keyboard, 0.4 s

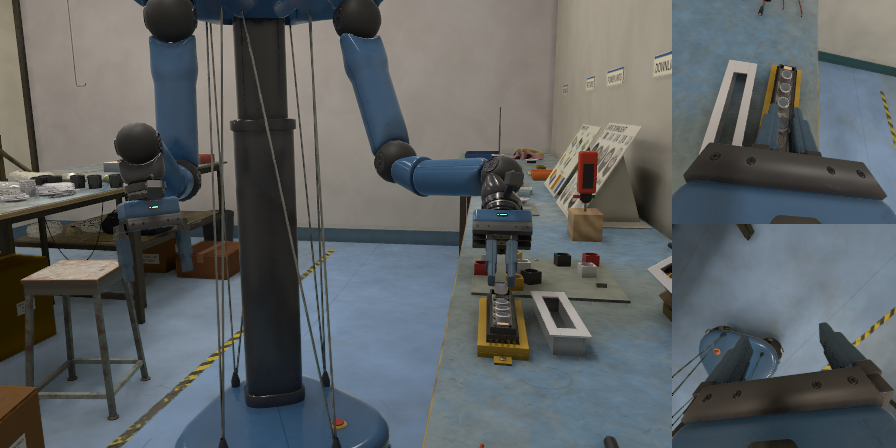R -316 262 986, 14 97 -19, -79 -1 -62, 94. L 256 259 891, -20 62 -76, -97 0 25, 19. Base. Camera 330, 0 19 98, 100 2 0

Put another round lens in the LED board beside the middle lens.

L> a2 f9 s8 x3
